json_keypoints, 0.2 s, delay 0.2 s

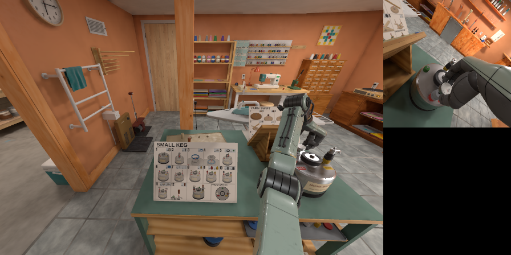R 693 486 253, 2 -1 -100, 98 -20 2, 34, tips 19 27 148, 31 80 150, 8 82 150, -13 52 67. Base. Head 78 30. Camera 49 89 660, 18 85 -50, 98 -21 0
{"arm": {"points": [690.6, 487.0, 373.4, 666.7, 491.7, 252.8, 719.8, 480.7, 254.1], "thumb": [19.2, 27.3, 148.4], "index": [30.8, 79.7, 149.7], "middle": [8.3, 81.7, 149.6], "ring": [-13.4, 52.1, 67.4]}, "base": [0.0, 0.0, 0.000], "head": [1.360, 0.523]}

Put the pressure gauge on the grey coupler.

{"arm": {"points": [690.1, 486.5, 371.6, 673.9, 489.7, 251.1, 712.4, 481.8, 252.2], "thumb": [20.1, 40.3, 145.5], "index": [29.8, 73.5, 148.5], "middle": [8.1, 75.4, 147.5], "ring": [-13.4, 52.2, 67.4]}}
